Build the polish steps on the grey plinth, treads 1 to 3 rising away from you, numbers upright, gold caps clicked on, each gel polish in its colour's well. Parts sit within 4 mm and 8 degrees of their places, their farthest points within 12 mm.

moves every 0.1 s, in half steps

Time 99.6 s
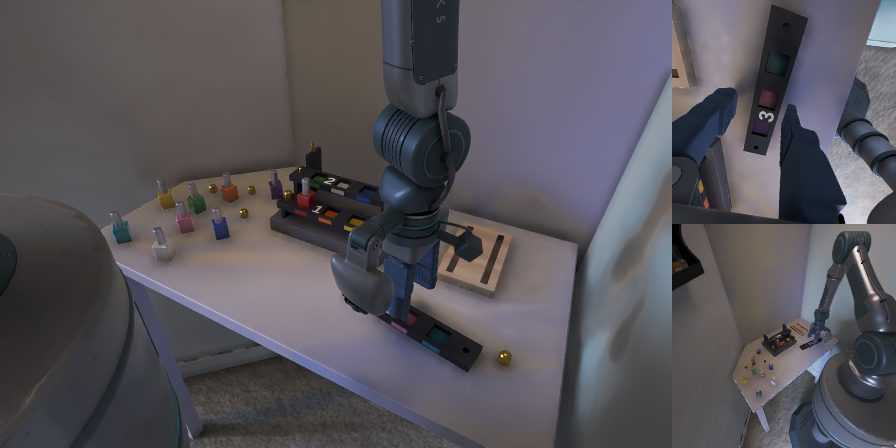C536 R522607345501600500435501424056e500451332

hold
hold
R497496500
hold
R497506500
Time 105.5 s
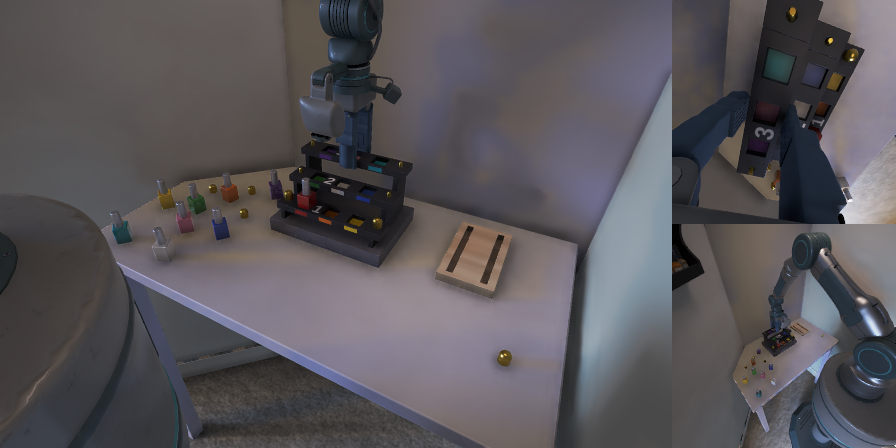C536 R506587418500600501451501413043e471451365

hold
R499498498500502500511
hold
hold
hold
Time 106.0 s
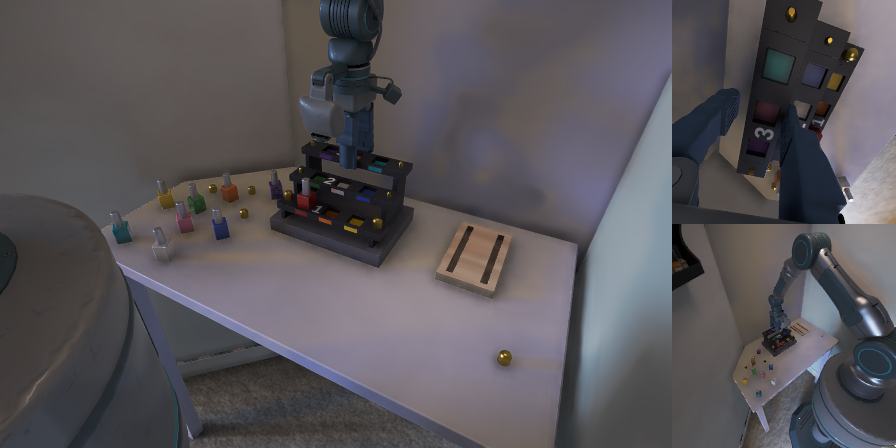C536 R506587418500600501450501413054e471452365

R497494499
R495480496
R490466494
R472456495
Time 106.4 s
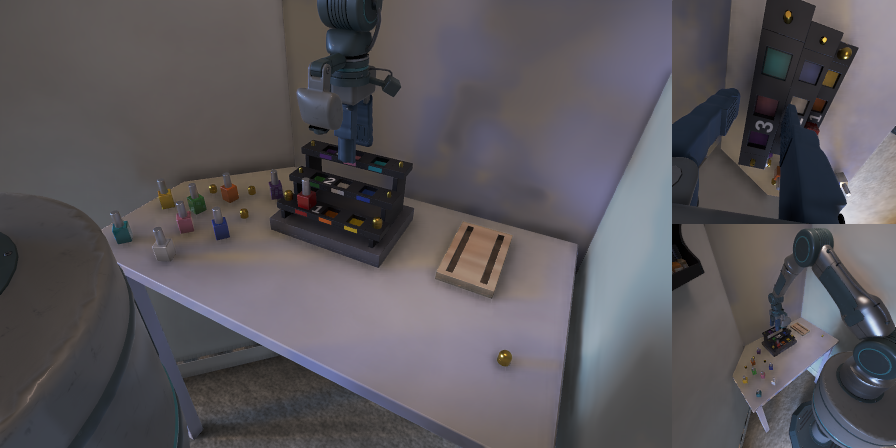C536 R504583417500600501450501413054e470449363

R450458497500502500500
R420470498500504500500
R401486497500506500500
R394498498500506500500
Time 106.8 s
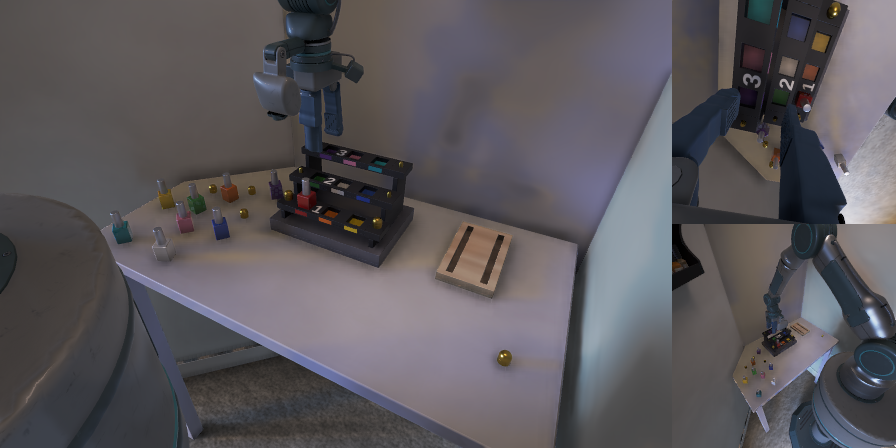C536 R487578417501600501447501415054e461441362

R394504499500506500500
R393508499498504501500
R396514498498504501500
R401528498500506500500
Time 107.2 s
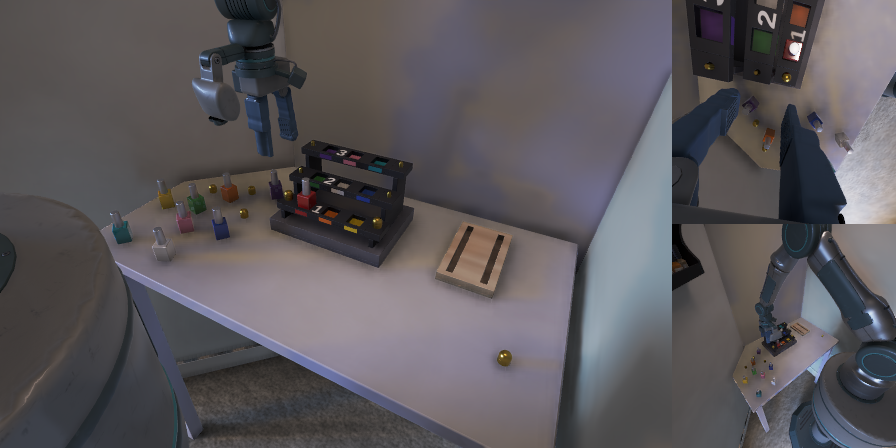C536 R465581417501600501444501417054e449438365

R408544496501506502500
R426564498
R444578497
R464582498
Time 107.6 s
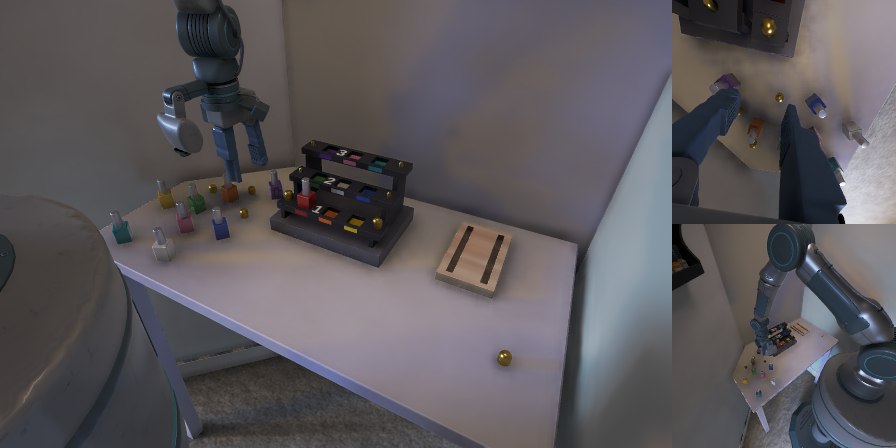C536 R450596417501600501442501418054e441445373

R483574497
R495552496
R500528497
R500510497
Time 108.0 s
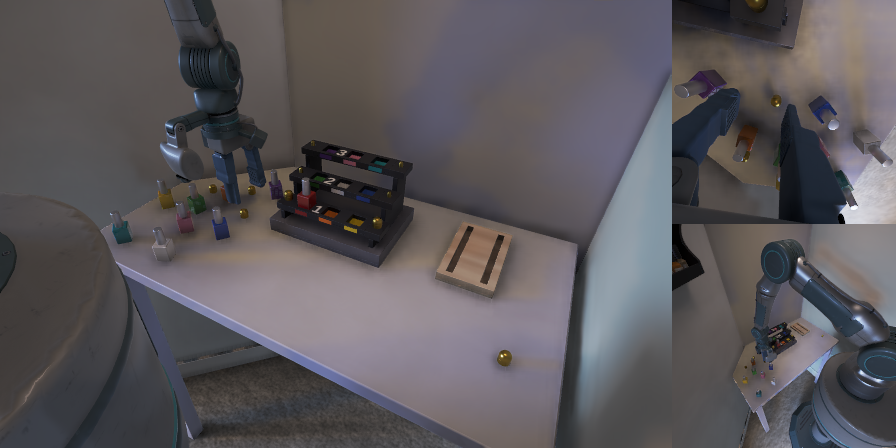C536 R449606417500600501442501418054e441454379

R502504499
hold
hold
R499498498
hold
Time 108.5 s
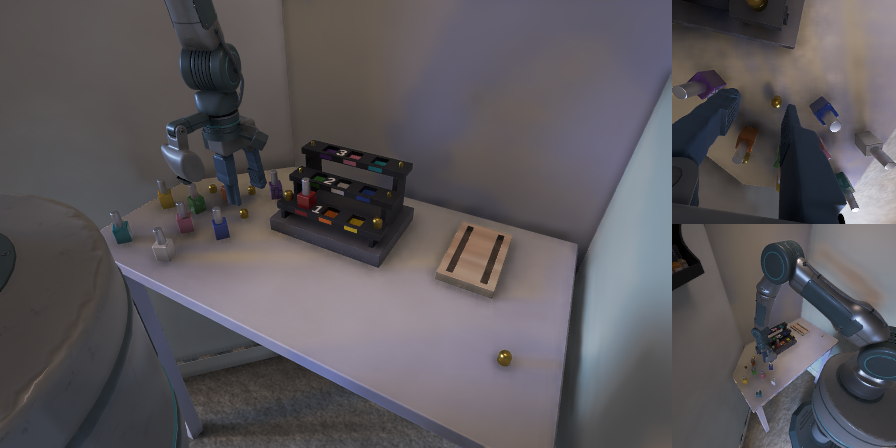C536 R449607417500600501442501418054e441455379

hold
hold
R502498496
hold
R503498498
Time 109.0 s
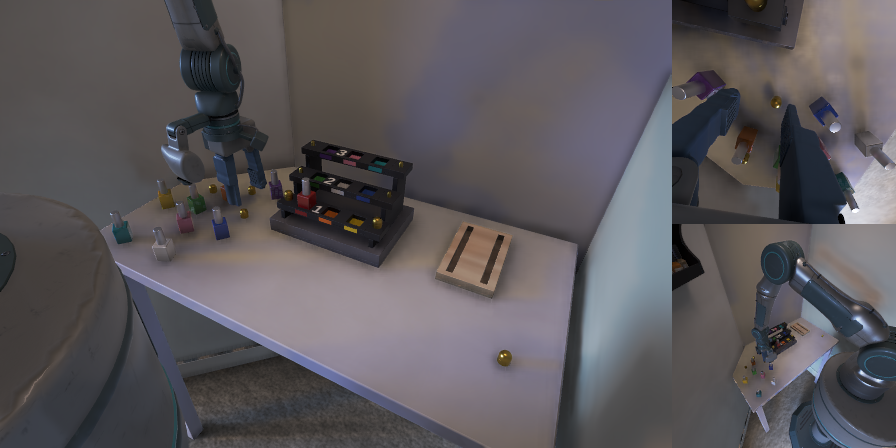C536 R449607417500600501442501418054e441455379

hold
hold
R500498497500500500476
R500508497
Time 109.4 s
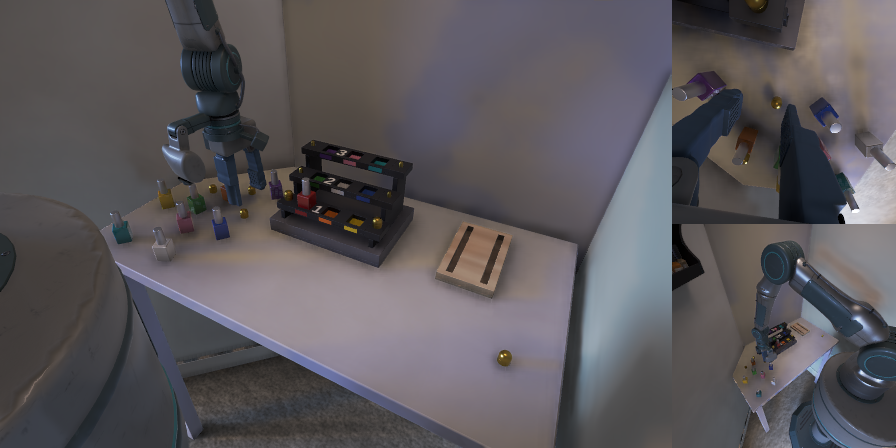C536 R449607417500600501442501418042e442455379

R499520498
R500534500
R502538499
R502532499
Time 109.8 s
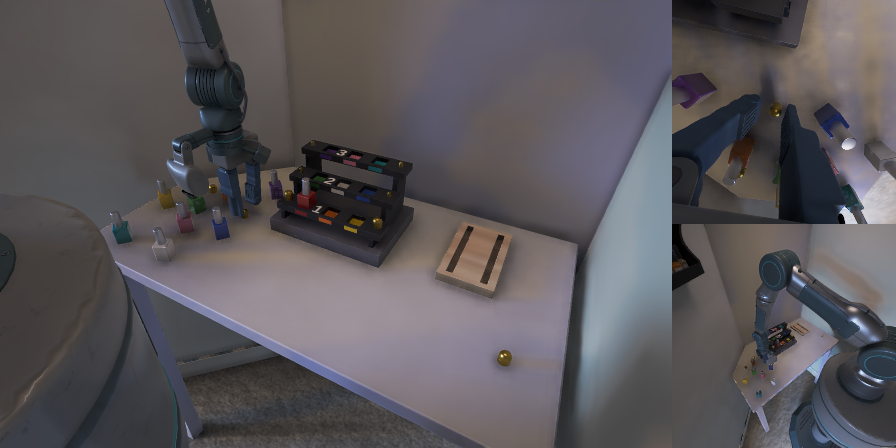C536 R450614417500600501442501418030e442461382

R502520499
R499510498
hold
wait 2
R502496499500500500470
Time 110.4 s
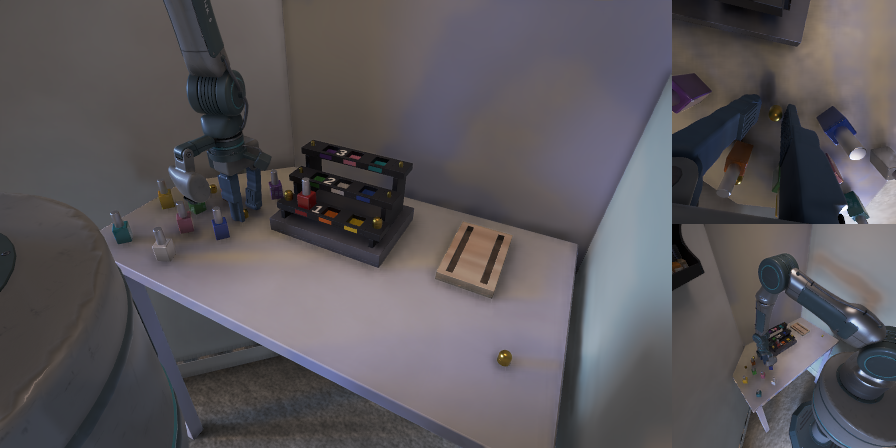C536 R449617418500600501442501418030e442464383

hold
hold
R500498497
hold
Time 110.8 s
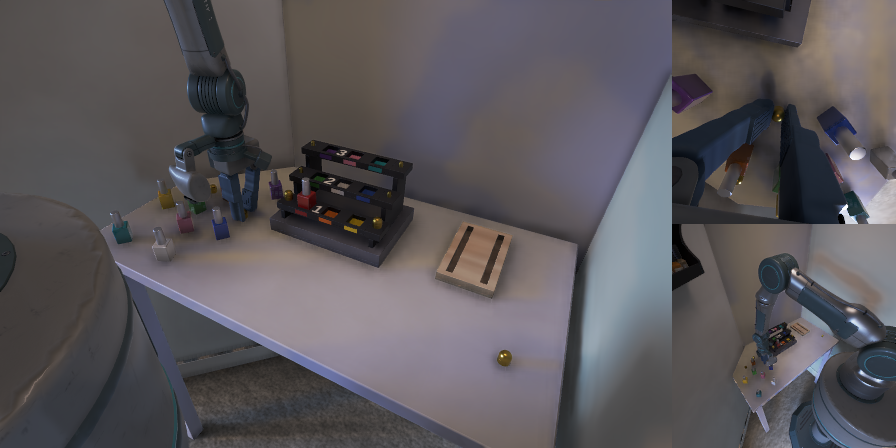C536 R450617418500600501442501418014e442464383

hold
R500490497500504500500
R499476498500512500500
R502454499501528502500
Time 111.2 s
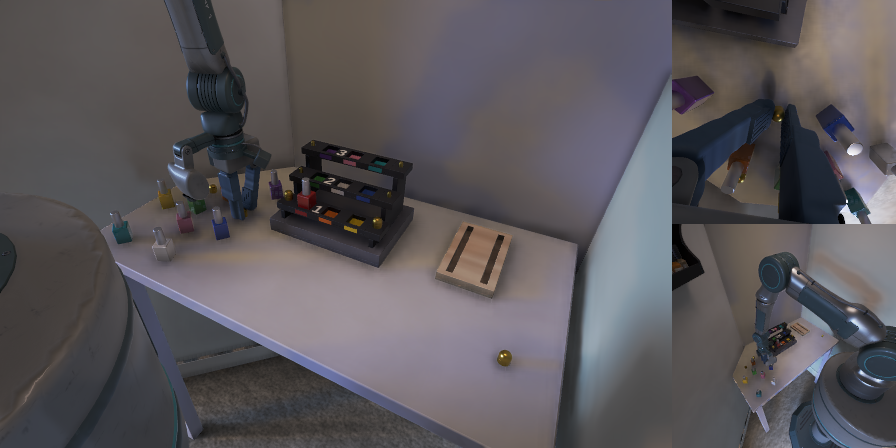C536 R450615418500600501439501421014e442462382

R507436500501550502500
R518426503501564504500
R528428505500570506500
R540434506501572506500
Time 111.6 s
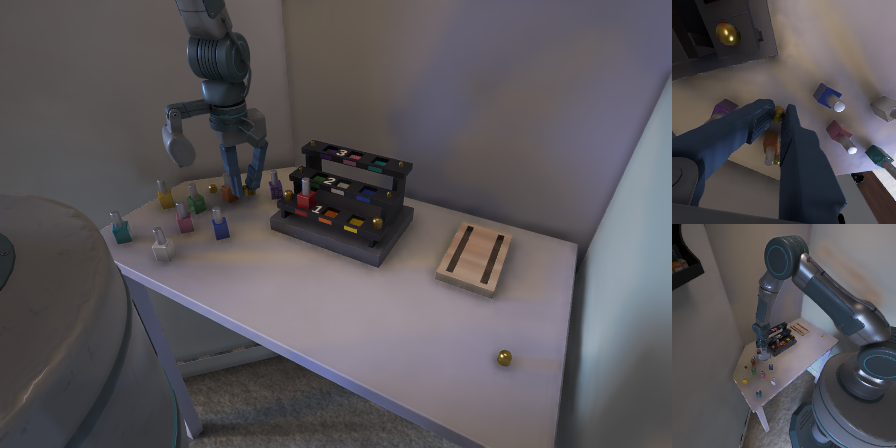C536 R453601418498600502412499453014e444451376

R549442510500572504500
R559450513498572506500
R570458515499572506500
R575466516500570506500
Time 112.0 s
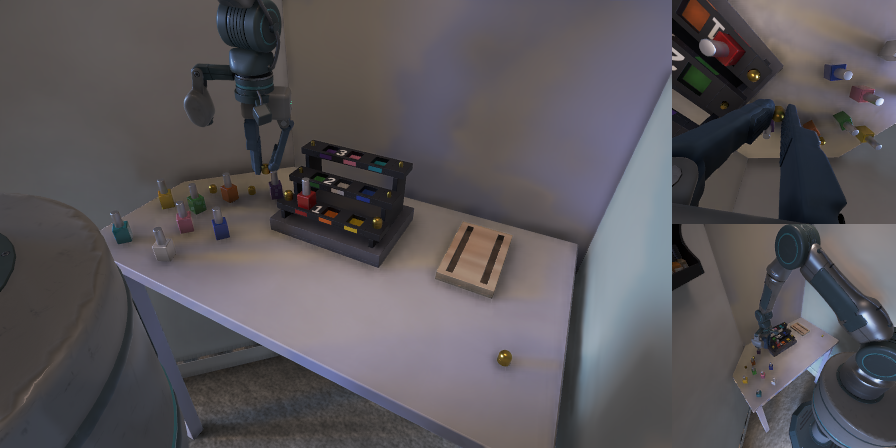C536 R465590421495600503400495505014e451446371

R573472516498566504500
R561482513497556505500
R545490509499542503500
R528500503500524500500
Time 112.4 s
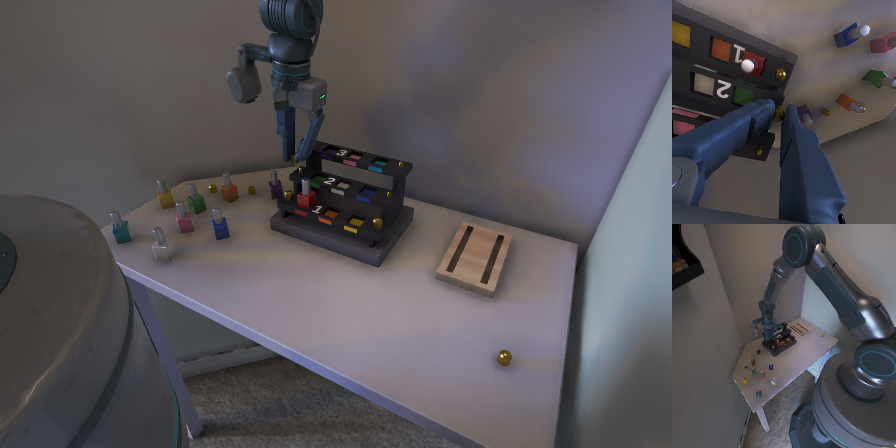C536 R478586424492600504410491543014e459447368

R512508501
R502510499500502500500
R500508500
hold
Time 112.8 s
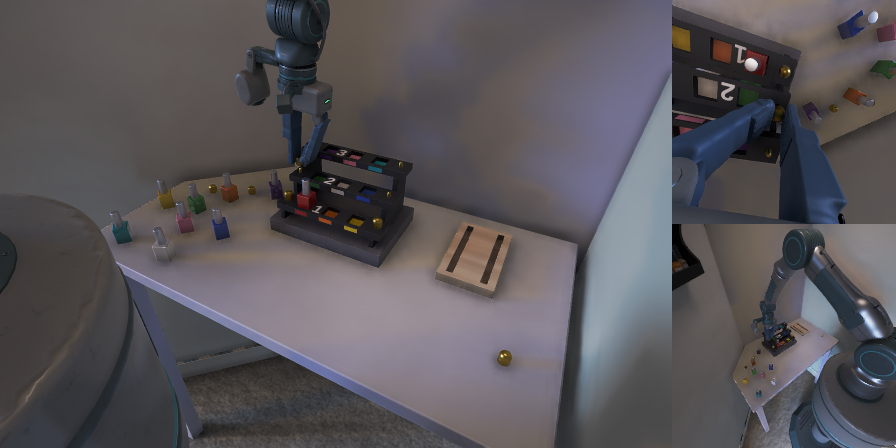C536 R480588425492600505413491549014e460449369

hold
hold
hold
hold
R501502497
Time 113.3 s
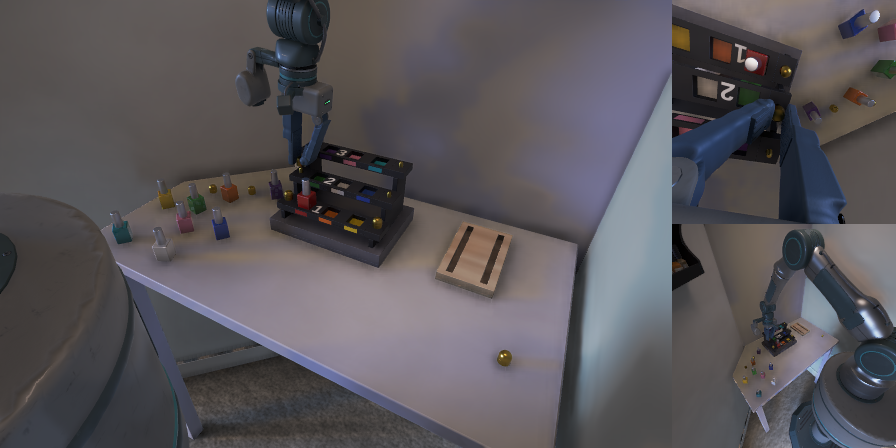C536 R480588425493600505413491549014e460449369

R502508499
R500510500
R499510498
R498512497
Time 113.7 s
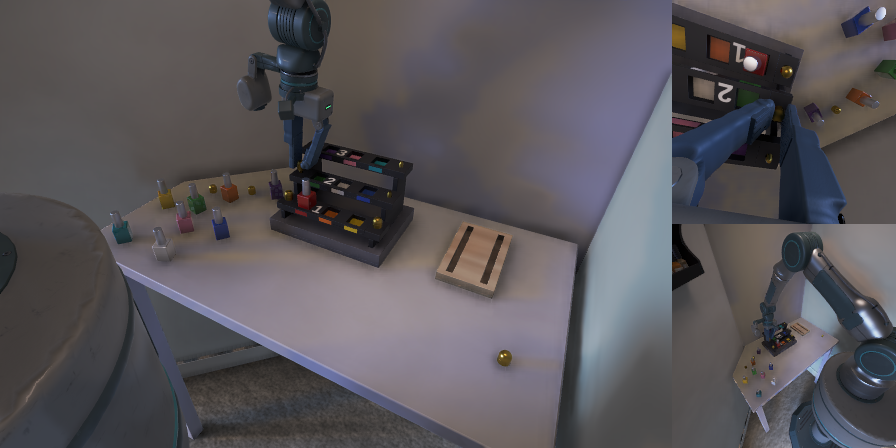C536 R480591425493600505413491549014e461451370

R499516498
R499520498
R499522498
R499512498
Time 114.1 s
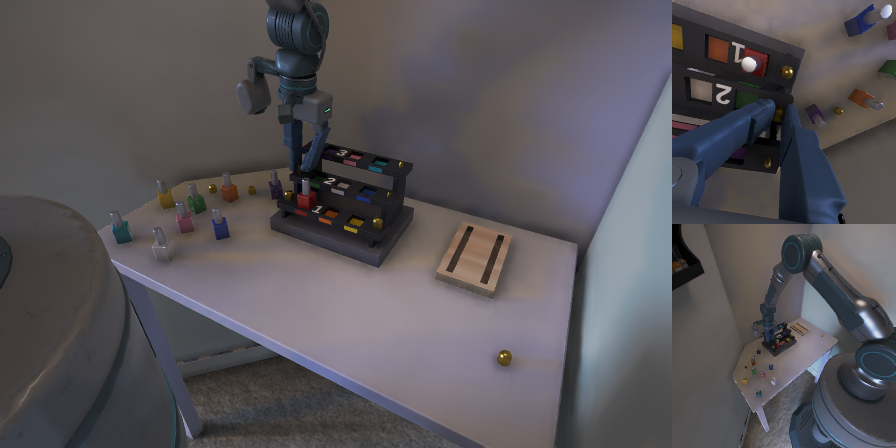C536 R480592425494600505413492549013e461452371

R499502498
R499500498
hold
hold
R499496498500500500500
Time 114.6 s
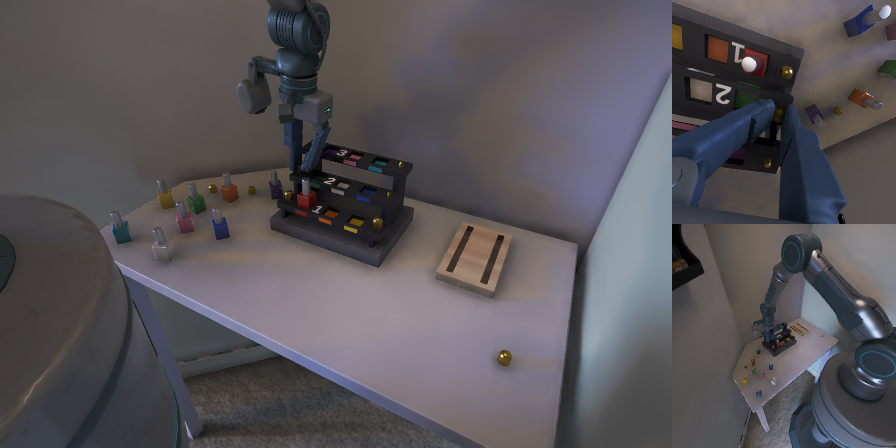C536 R480592425493600505413492549013e461452371

hold
hold
hold
R498496497500500500513
hold
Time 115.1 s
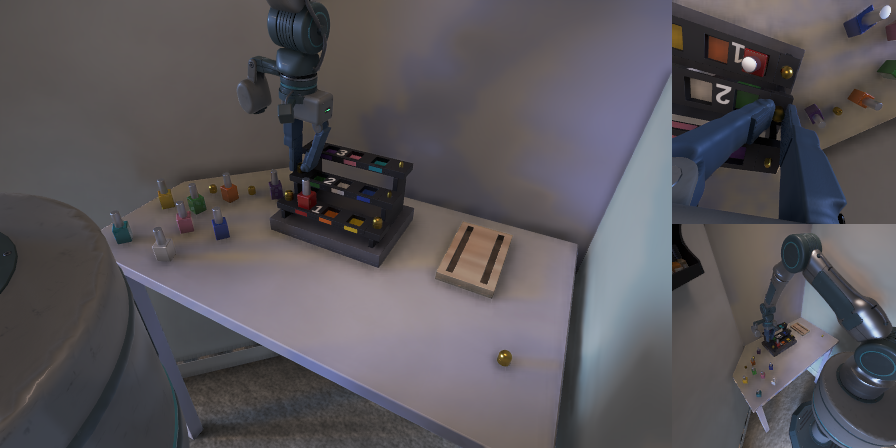C536 R480592425493600504413492549014e461452371

hold
hold
R500494500
R498480501
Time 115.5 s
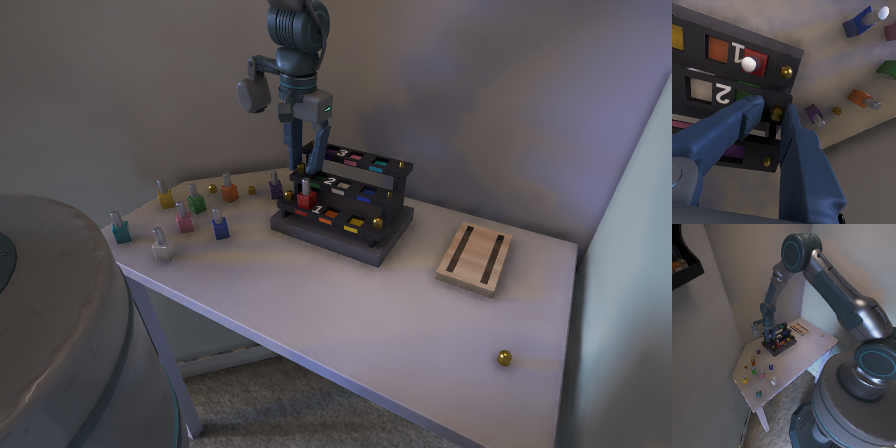C536 R480591425493600504413492549027e461451370

R488466500502492499500
R469460494501472497500
R447468490502450495500
R421486490501436493500
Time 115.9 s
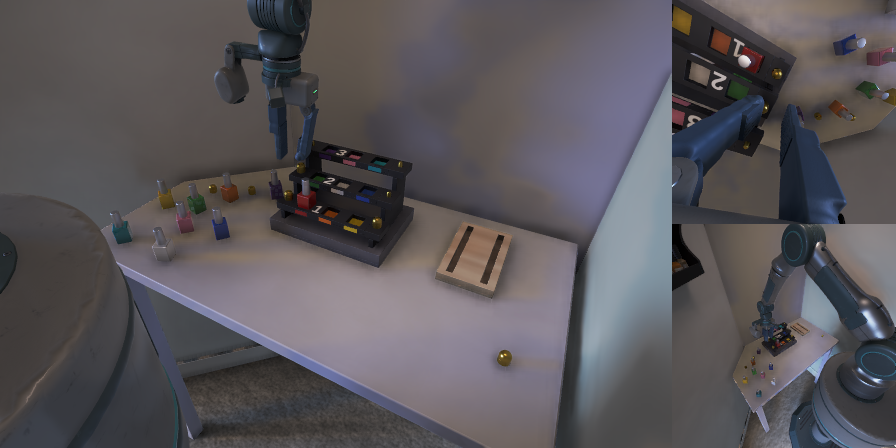C536 R472585424495600504404494526027e456445368

R409506499500430494500
R414524521499428494500
R429538544500428496500
R443552562500430496500
